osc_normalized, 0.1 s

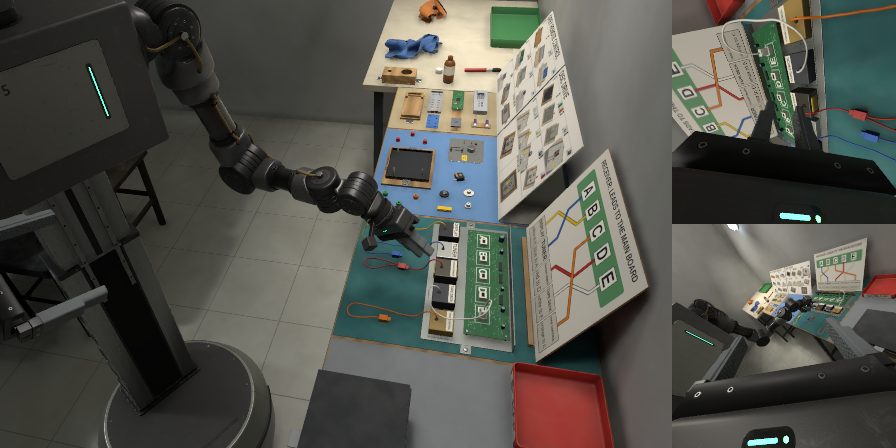R 464 -130 1360, -6 96 -26, 92 -5 -39, 110. L 531 504 931, 64 36 -68, -74 5 -67, 27. Base. Camera 989 -196 1779, -53 51 -68, 72 70 -5

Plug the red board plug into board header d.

[0.000, 0.000, 0.000, 0.000, 0.000, 0.000, -1.00, -0.063, 0.013, -0.021, 0.222, 0.085, -0.212, 0.51, 0.000, 0.000, 0.000]
